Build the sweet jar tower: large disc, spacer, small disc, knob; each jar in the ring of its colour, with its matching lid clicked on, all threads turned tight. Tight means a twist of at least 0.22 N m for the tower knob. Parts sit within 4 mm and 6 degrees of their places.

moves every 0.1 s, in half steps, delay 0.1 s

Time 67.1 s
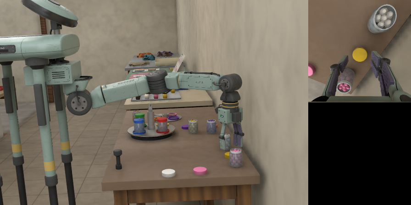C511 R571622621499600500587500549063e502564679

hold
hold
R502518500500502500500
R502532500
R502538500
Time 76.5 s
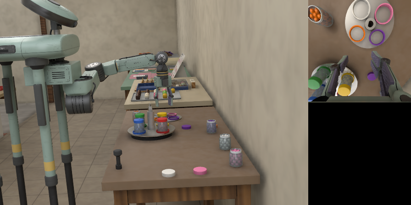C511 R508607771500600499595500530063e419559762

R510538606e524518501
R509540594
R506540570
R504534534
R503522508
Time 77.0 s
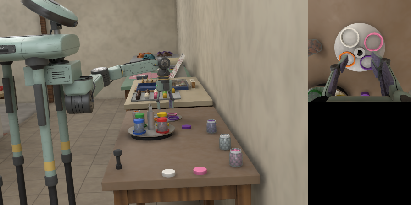C511 R510617794500600499595501530063e426566763

R502510500
hold
hold
R500500500
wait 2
R498516498500500500488
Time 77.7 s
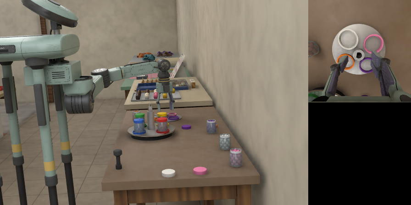C511 R510619794500600500596500530063e426567763

R496532498
R496538498500498500500
R498532498
R500518500e498502500
hold
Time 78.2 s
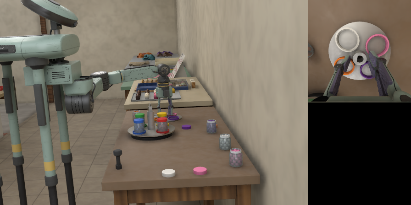C511 R510626794500600500595500530051e424571764

hold
hold
R500500500500500500460
R500500500500500500460
R500500500500500500460
R500500500500500500460
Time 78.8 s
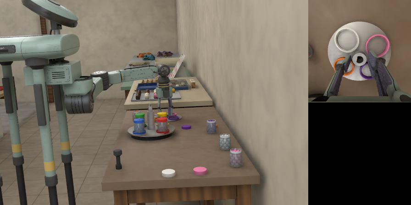C511 R510626794500600500595500530045e425570764

R500500500500500500463
hold
R500496498
R500482496
R497460488500498500500
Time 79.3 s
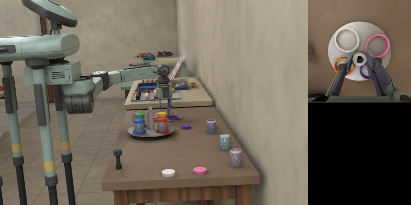C511 R510626794500600500595500530037e424570764

R492436467500488500500
R485420441500476500500e473454495
R481422424500462500500e467450494
R478428412500450500500e467452492
R477436408498444500500e467454490
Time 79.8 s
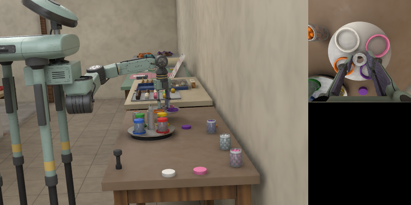C511 R507610783500600501589499546037e419562763

R477438408498446500500e475456489
R477438406498446500500e478452486
R477436404498444500500e480446482
R477440406498444500500
R477442404498444500500e493474489
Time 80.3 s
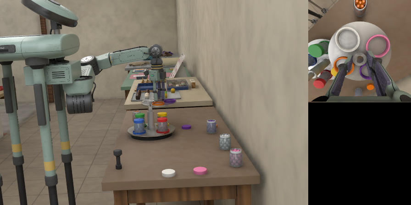C511 R501594758501600501556499583037e412549760

R476448400498444500500e502492496
R476456398498444500500e504492496
R474468394498446502500e508490497
R473480392498448500500e512494499
R476496402498456500500e514500500
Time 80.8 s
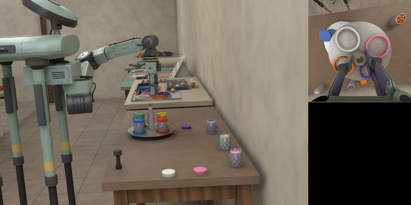C511 R495582732500600501509499600037e411544757

R481508422498466500500e518506502
R488516451498480500500e515514506
R498518480e505514507
R502512496e502508504
R500502500498500500500e500502500
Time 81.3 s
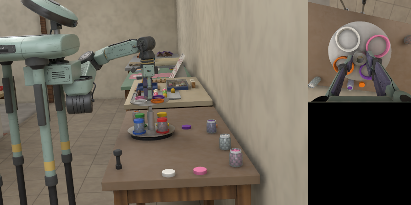C511 R490584715500600501483499599037e414545758

R500498500
hold
hold
R502514502500496500500
R502532502500492500500
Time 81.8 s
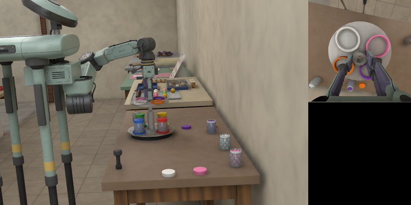C511 R490585715500600500483500599037e414546758

R500540502
R500534502
R500532500
R500528500e498506502
R500518498
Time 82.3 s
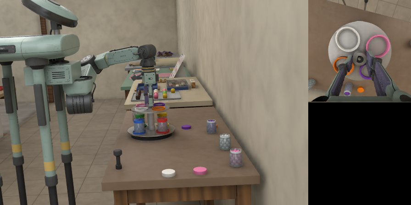C511 R491594716500600500479500598037e414550760

hold
R500500500
hold
R500502500500500500516
hold
hold
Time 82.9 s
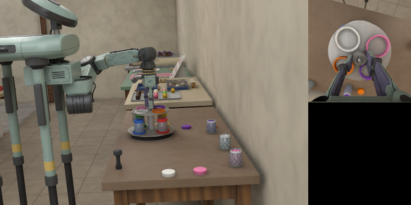C511 R491596715500600500480500598037e413550760

hold
hold
hold
R500496500
R500482500
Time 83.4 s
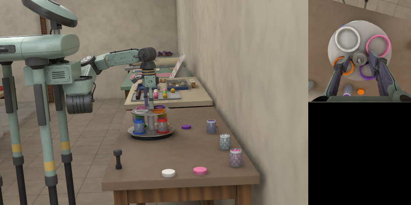C511 R491597715500600500479500598053e413550760

R498462498
R494438483
R490424463
R484442433500498500500e529472487
R475474410e539484491
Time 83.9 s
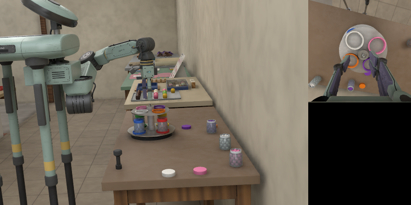C511 R489583710501600500479500598053e415545758

R472502399500498502500e556500495
R472518397e564504495
R472524395498498500500
R472524395498496500500e566486480
R469524393e584494476
